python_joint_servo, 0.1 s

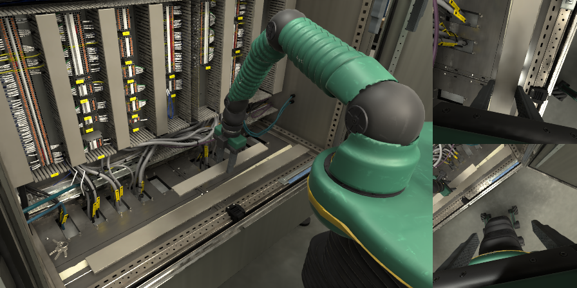R joints -10 -5 7 101 1 84 17, 368 -101 647, 0 0 -100, 0 -100 0, 110. L joints -1 73 -6 77 8 23 -75, 588 233 139, 13 4 -99, -91 -38 -13, 44. Torso joints 491. Base. Camera -269 598 812, 79 -30 -53, -33 -94 4
right.servo_j([-0.177, -0.088, 0.118, 1.757, 0.009, 1.471, 0.294])
right.gripper.move(0.110)
left.servo_j([-0.017, 1.277, -0.100, 1.337, 0.138, 0.403, -1.303])
left.gripper.move(0.044)
torso.move(0.491)
base.move(0.000, 0.000, 0.000)

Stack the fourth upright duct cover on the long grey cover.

right.servo_j([-0.178, -0.087, 0.118, 1.756, 0.009, 1.472, 0.295])
left.servo_j([0.024, 1.476, -0.074, 1.051, 0.123, 0.591, -1.333])
left.gripper.move(0.034)
